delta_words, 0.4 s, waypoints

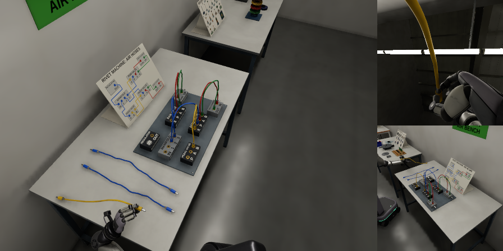R -138 898 386, 87 -9 48, -4 -99 -12, 4, tips 15 27 90, 15 48 92, 5 38 52, -9 37 47. Base. Camera 1118, 3 76 65, 100 -4 0

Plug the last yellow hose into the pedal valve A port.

R left 30 up 120 away 20 tipaway 2 tipright 1 close 4t503516491i503487492m500500500r500499500 B500500500
